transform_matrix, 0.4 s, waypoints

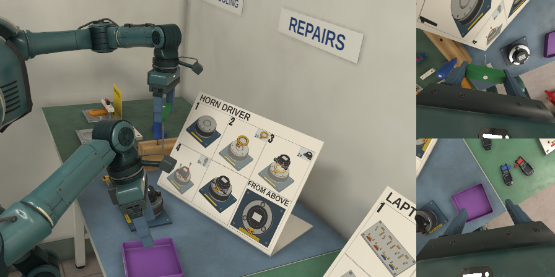R 407 -333 145, 32 -10 -94, -15 -99 5, 85. L 498 64 232, 1 -2 -100, -50 -87 1, 75. Base. Camera 293 -1089 707, 25 87 -42, 97 -24 9
right matrix: 0.934 -0.152 0.323 0.407 -0.126 -0.987 -0.100 -0.333 0.334 0.053 -0.941 0.145; gripper: 0.085
left matrix: 0.867 -0.497 0.013 0.498 -0.497 -0.867 -0.016 0.064 0.019 0.007 -1.000 0.232; gripper: 0.075
base: 0.000 0.000 0.000

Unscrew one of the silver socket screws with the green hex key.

right matrix: 0.934 -0.152 0.324 0.407 -0.126 -0.987 -0.100 -0.333 0.335 0.052 -0.941 0.146
left matrix: 0.586 -0.810 -0.007 0.469 -0.810 -0.586 -0.005 -0.063 0.000 0.008 -1.000 0.229; gripper: 0.066
